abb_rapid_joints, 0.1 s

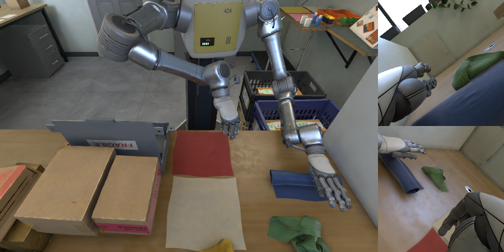R joints 88 46 -109 130 31 -69 113, 548 -42 134, 0 0 -100, 98 18 0, 23, tips 14 23 134, 16 78 135, 7 47 80, -11 43 71. L joints 24 20 -24 75 -2 -21 31, 794 229 8, 55 -11 -83, -81 17 -56, 39, tips 30 -105 101, 29 -155 104, 5 -165 110, -19 -156 105. Torso joints 699. Base. Camera 1056 -273 682, -72 10 -69, 15 99 -1
T_ROB_R: MoveAbsJ [87.8,45.6,-109.0,129.8,30.5,-68.9,113.3], vmax, fine, tool0;
T_ROB_R: g_MoveTo 23.4;
T_ROB_R: Set_thumb [14.1,23.1,133.9];
T_ROB_R: Set_index [16.5,78.4,135.2];
T_ROB_R: Set_middle [6.8,47.0,80.3];
T_ROB_R: Set_ring [-10.6,43.1,71.2];
T_ROB_L: MoveAbsJ [24.0,20.5,-23.5,74.8,-1.7,-20.7,31.4], vmax, fine, tool0;
T_ROB_L: g_MoveTo 38.9;
T_ROB_L: Set_thumb [30.5,-104.8,100.9];
T_ROB_L: Set_index [29.2,-154.6,104.4];
T_ROB_L: Set_middle [5.0,-165.3,110.3];
T_ROB_L: Set_ring [-19.4,-156.3,105.4];
Set_torso [698.7];
Set_base [0.0,0.0,0.0];

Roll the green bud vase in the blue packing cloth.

T_ROB_R: Set_thumb [14.3,22.4,133.9];
T_ROB_R: Set_index [16.4,78.5,135.2];
T_ROB_R: Set_middle [6.7,46.7,80.3];
T_ROB_R: Set_ring [-10.6,43.1,71.3];
T_ROB_L: MoveAbsJ [23.4,21.2,-23.7,77.0,-1.4,-22.0,31.6], vmax, fine, tool0;
T_ROB_L: g_MoveTo 39.2;
T_ROB_L: Set_thumb [30.6,-105.0,101.0];
T_ROB_L: Set_index [29.3,-154.6,104.4];
T_ROB_L: Set_middle [5.0,-165.4,110.3];
T_ROB_L: Set_ring [-19.5,-156.4,105.4];
